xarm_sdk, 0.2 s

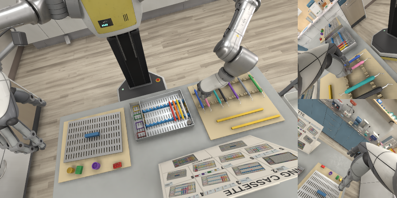R 680 -207 395, 0 0 -100, 100 0 0, 104, tips 9 -10 133, 25 112 135, 7 113 135, -11 113 131. L 550 340 56, 0 9 -100, -1 100 9, 1, tips 16 -38 134, 17 -63 135, 7 -47 80, -11 -43 71. Base. Camera 882 85 721, -50 -2 -87, 21 97 -15
right.set_servo_cartesian([680.4, -206.8, 394.9, -179.9, 0.1, 90.0])
right.set_gripper_position(850)
right.move_thumb(8.8, -10.0, 133.1)
right.move_index(24.9, 112.2, 134.9)
right.move_middle(6.5, 112.7, 135.3)
right.move_ring(-11.4, 113.1, 131.3)
left.set_servo_cartesian([550.0, 340.2, 56.0, 174.7, 0.0, -179.3])
left.set_gripper_position(10)
left.move_thumb(16.4, -37.8, 134.2)
left.move_index(17.2, -63.4, 135.3)
left.move_middle(6.9, -46.9, 80.4)
left.move_ring(-10.7, -43.2, 71.4)
base.move(0.0, 0.0, 0.0)

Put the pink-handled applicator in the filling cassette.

right.set_servo_cartesian([680.5, -206.9, 394.8, -179.9, 0.1, 90.0])
left.set_servo_cartesian([549.6, 340.3, 41.4, 174.7, -0.1, -179.3])
left.set_gripper_position(11)
left.move_thumb(16.6, -37.5, 134.3)
left.move_index(17.3, -63.9, 135.8)
left.move_middle(6.3, -46.8, 80.7)
left.move_ring(-10.7, -43.2, 71.5)
